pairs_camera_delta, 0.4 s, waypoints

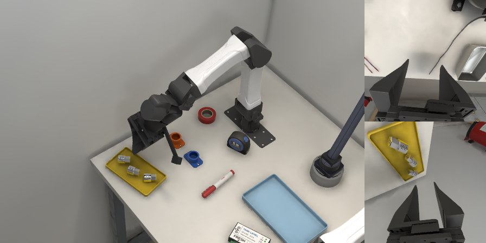R -129 85 1840, -69 44 57, -50 27 -82, 40. L 330 456 1547, -1 67 74, 54 63 -56, 75. Camera 1591, 3 -64 -76

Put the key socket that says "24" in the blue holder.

R: position x=-19 y=+11 z=+1 rotation rx=+17.4 ry=-6.0 rz=-2.6
